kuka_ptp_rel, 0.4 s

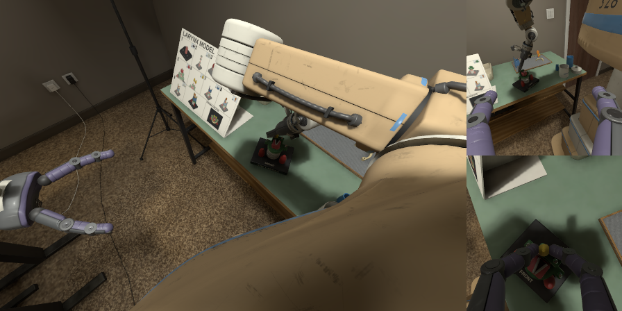R joints 88 -20 122 122 58 -47 -81, 362 -404 125, 45 -11 -88, -25 -97 -1, 11, tips 0 -14 145, 0 13 146. L joints 44 41 -32 105 -74 33 130, 315 91 341, -24 -93 -28, -96 26 -4, 126, tips 0 75 146, 0 -74 147. Torso joints 611. Base. Camera 76 -36 666, 45 -29 -84, -53 -85 0

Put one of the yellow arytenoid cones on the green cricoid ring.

R: PTP_REL {A1 0.15, A2 0.07, A3 -0.09, A4 0.15, A5 0.27, A6 0.10, A7 -0.33}
R: GRIP(18.8)
R: SET_thumb({thumb_x 0.0, thumb_y -14.9, thumb_z 3.8})
R: SET_index({index_x 0.0, index_y 19.4, index_z 6.4})
